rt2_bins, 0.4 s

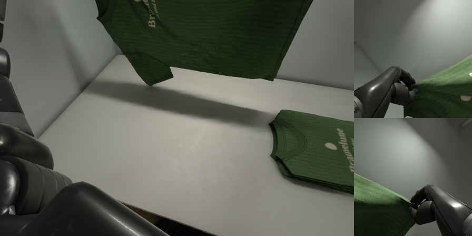R 667 16 488, 58 11 -81, 79 16 59, 3, tips 16 42 122, 20 60 126, 4 59 124, -13 56 122, -28 56 109. L 558 569 490, 57 11 -81, -80 -16 -58, 2, tips 17 -43 122, 21 -61 126, 4 -59 125, -13 -54 122, -27 -56 109. Base. Head 29 49. Camera 89 40 556, 53 31 -78, 48 -88 -3

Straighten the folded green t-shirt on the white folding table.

0 118 125 103 127 138 128 255 128 128 128 128 128 128 128 128 128 128 128 128 128 128 128 118 128 106 126 137 128 255 128 128 128 128 128 128 128 128 128 128 128 128 128 128 128 128 128 128 128 128
